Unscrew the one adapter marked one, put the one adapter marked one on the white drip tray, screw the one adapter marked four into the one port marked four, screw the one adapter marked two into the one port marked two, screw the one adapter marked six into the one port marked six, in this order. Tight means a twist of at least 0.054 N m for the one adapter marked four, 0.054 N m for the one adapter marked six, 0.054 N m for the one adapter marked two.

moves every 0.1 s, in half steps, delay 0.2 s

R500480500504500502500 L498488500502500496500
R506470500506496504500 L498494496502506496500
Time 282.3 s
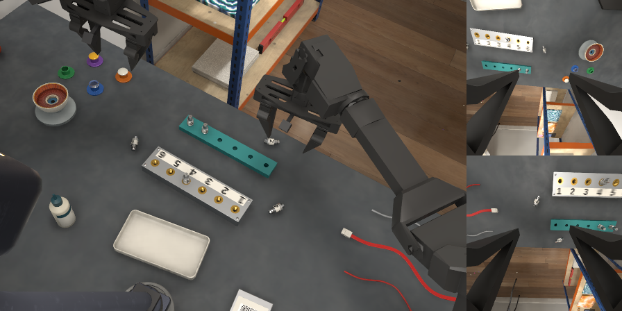C557 R535675369500600499409501541066 L459649390499600500409499541066

R514454497510492505500 L502500492500514496500
R538450496512480507500 L509524487500536496500
R568450492514464507500 L521554481498560498500
R599454486514446505500 L529582476496584498500
R621462481512434503500 L536600470496602498500
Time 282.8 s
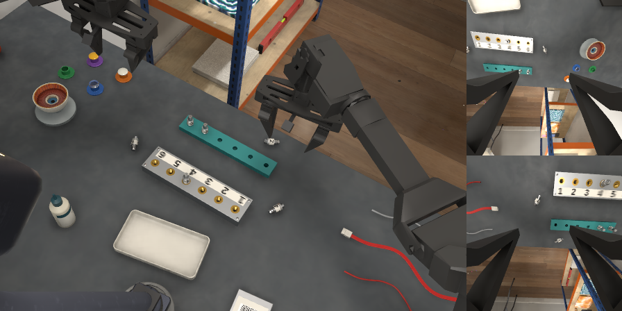C557 R536675369500600499407501537066 L460651389499600500412499547066

R629466478510430503500 L538614468496612498500
R623468480510434503500 L540618465496616496500
R601470484510446503500 L542620463496616494500
R571470488510464501500 L544622465496616494500
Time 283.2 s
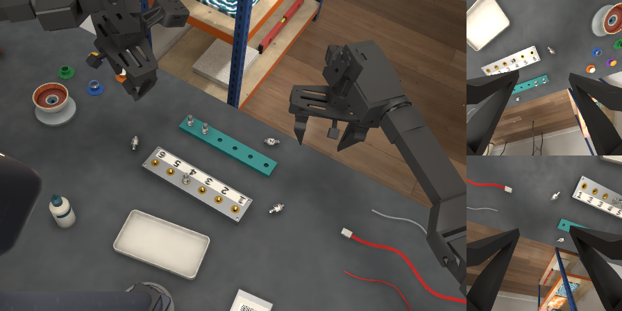C557 R550674367499600501400499509066 L463662386499600498439501579066

R541472489508480502500 L544618465496612494500
R522472493508490502500 L542608465498606494500
L534586468498586496500
L524558474498562496500
